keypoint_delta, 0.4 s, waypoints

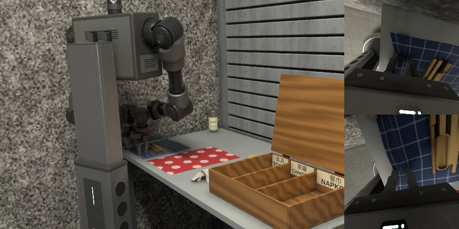R -191 625 2018, -6 99 11, 87 0 48, 25. L -259 626 2129, 0 100 0, 87 0 48, 24. Base. Camera 639, -1 21 98, 100 6 0

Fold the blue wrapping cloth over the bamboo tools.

R505502502513500506487500492 L504502501487500496513500510 B500500501
